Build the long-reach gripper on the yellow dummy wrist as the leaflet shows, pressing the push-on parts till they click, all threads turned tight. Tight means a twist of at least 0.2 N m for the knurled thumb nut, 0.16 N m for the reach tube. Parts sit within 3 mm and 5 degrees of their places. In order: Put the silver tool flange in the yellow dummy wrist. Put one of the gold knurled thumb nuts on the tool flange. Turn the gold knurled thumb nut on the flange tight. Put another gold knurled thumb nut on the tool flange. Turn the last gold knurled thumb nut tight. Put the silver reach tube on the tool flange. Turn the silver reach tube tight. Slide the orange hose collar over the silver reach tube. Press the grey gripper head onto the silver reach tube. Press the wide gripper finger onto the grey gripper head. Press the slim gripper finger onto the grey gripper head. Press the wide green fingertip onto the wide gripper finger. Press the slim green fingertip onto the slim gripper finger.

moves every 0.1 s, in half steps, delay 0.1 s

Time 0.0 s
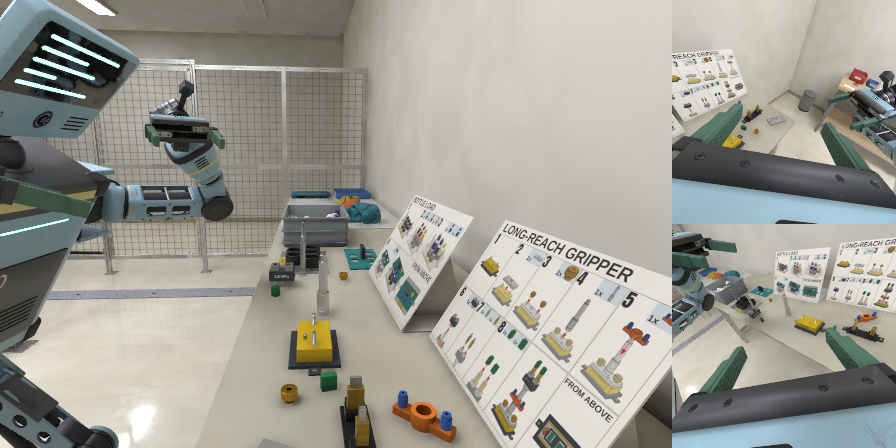C512 R415520376558538572577502437110e374560290 L433498438552527419416497446110e410540534

hold
B502502500
B506506500
B513513500
B519520500
B525525500
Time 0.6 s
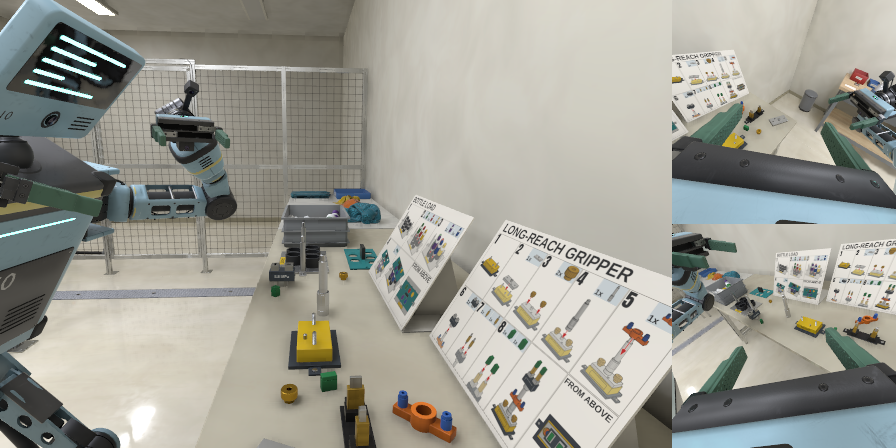C512 R419520379558537572577502437110e376560292 L436498441552528419416497446110e413540536

B529529501
B532533501
B534535500
B534535500
B534534501
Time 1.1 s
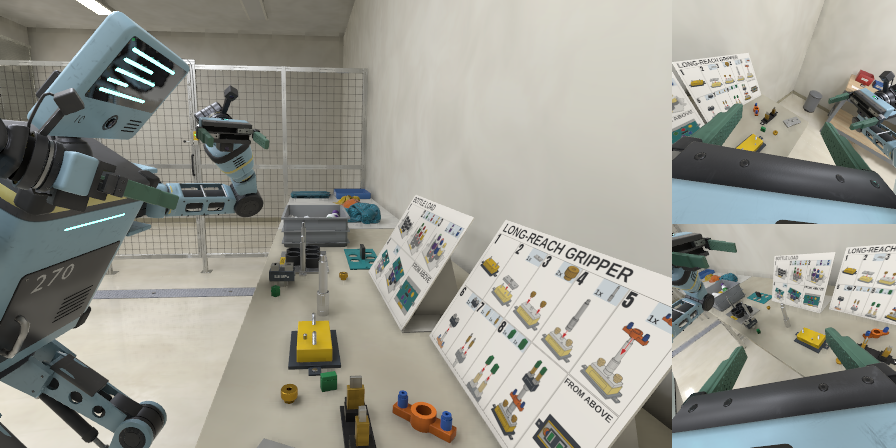C512 R437520395558538572577502437110e393560307 L455498457552527419416497445110e430540551

B532533501
B529530500
B525525500
B519520500
B513514500
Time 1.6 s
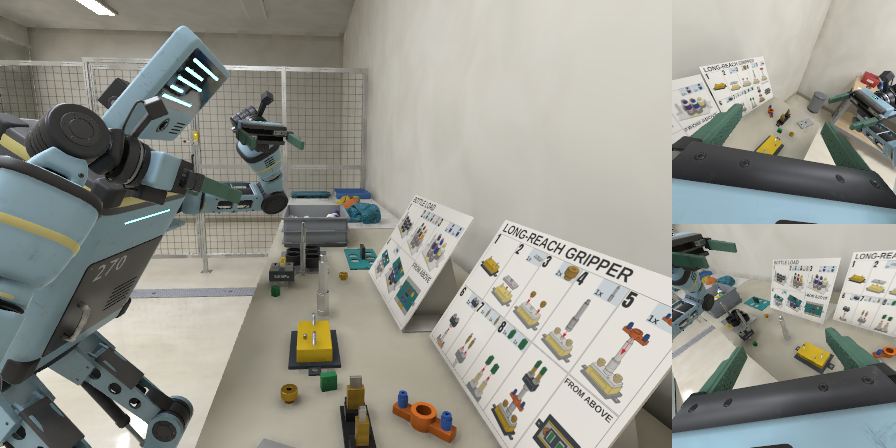C512 R454520410558538572577502437110e411560323 L472498472552527419416497445110e447540567

B507507500
hold
hold
hold
hold
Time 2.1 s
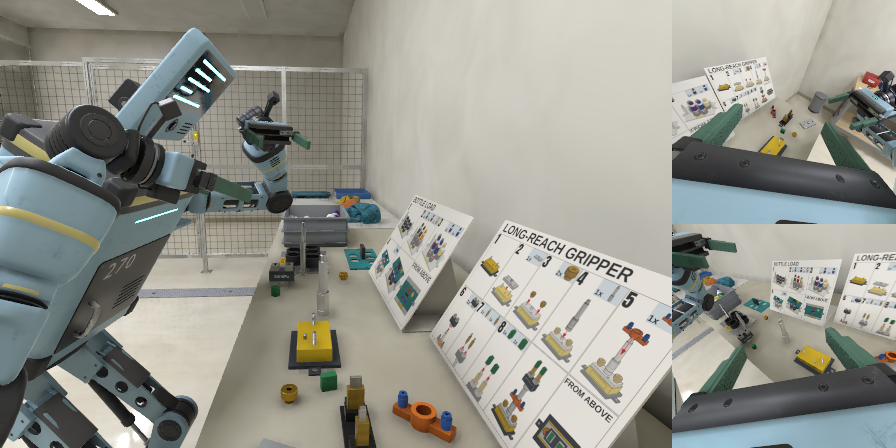C512 R456520412558538572577502437110e415560326 L474498474552528419416497445110e451540570

hold
hold
hold
R507490495500504500500
R518478487498510502495
R535462476495520505500
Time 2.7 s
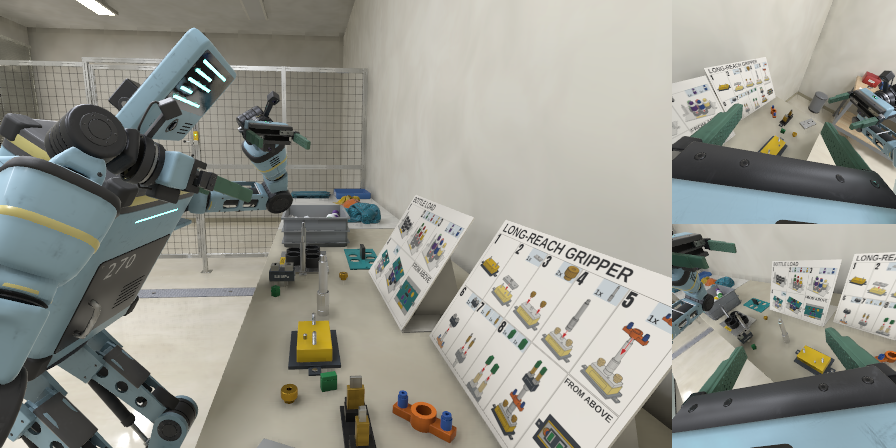C512 R457519412559538572577502436110e416559326 L474498474552527419416497445110e451540570

R546450467495526507500
R549446464495532507500
R547456463495536505496
R536476468495538503500
R525498472497536504500
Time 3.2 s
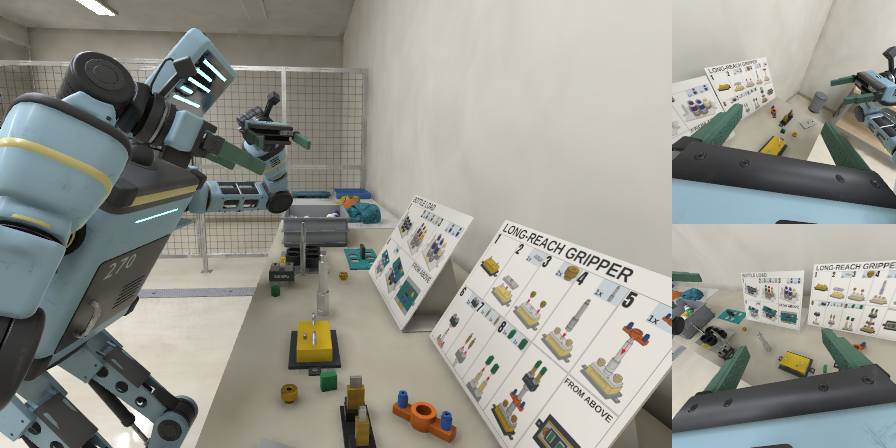C512 R470507403574545550556502417101e423541327 L474498474552527419416497445110e451540570

R517514474497536504500
R514522478497536504500
R512524480499538504500
R510526479499538504500e504476503
R508524477499536504500e496470497
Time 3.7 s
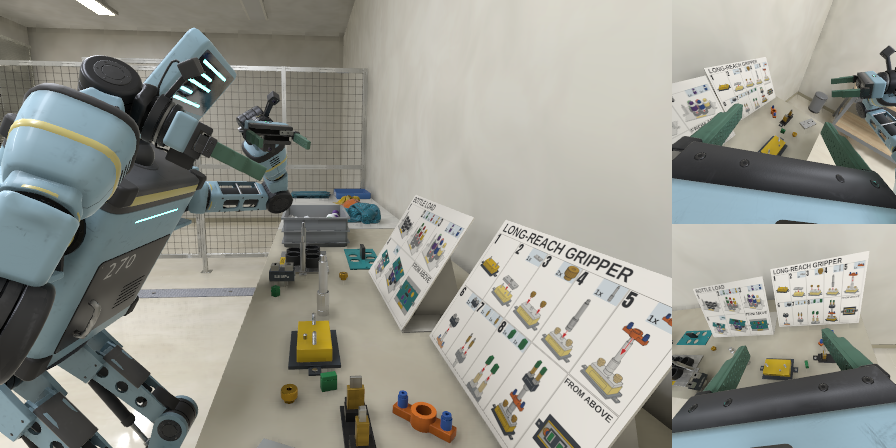C512 R474511397585548522525502403101e425536327 L474498474552528419416497445110e451540570

R508524475499536504500e498468500
R508524477499536504500e502466502
R508524479499536504500e505466505
R508524479499536504500e508466510
R506524479500536502497e510470510
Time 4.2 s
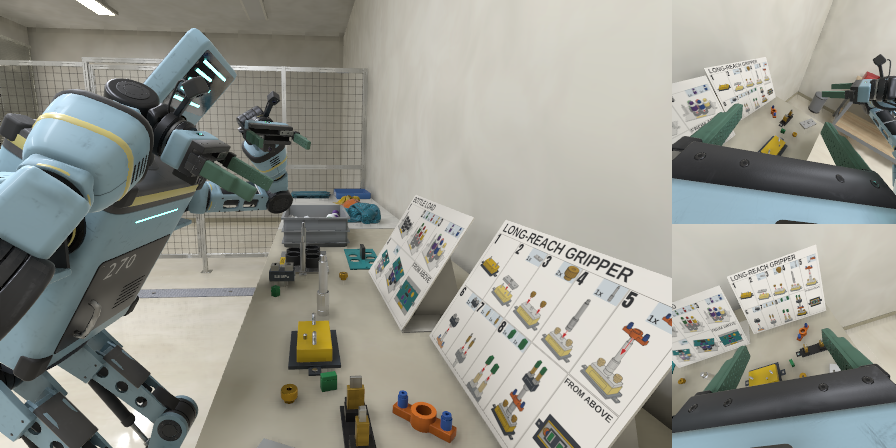C512 R476518391586551493491501400101e425527328 L474498474552528419416497445110e451540570

R506524479502536502500e508468512
R506524479501536504500e500450510
R506522479501538504500e494434509
R504524478501538504500e490428510
R503524480501536504500e491428517
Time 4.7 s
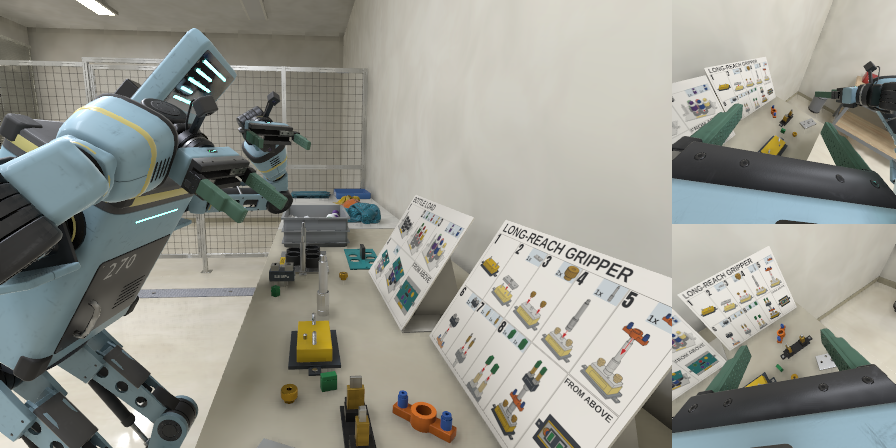C512 R478524386578553468461501408098e426517330 L474498474552528419416497445110e451540570

R503526480503536505500e492432521
R503524480503536505500e498440526
R501522480502536502500e503448529
R501524482502536502500e507456532
R503524482504536503500e508460534
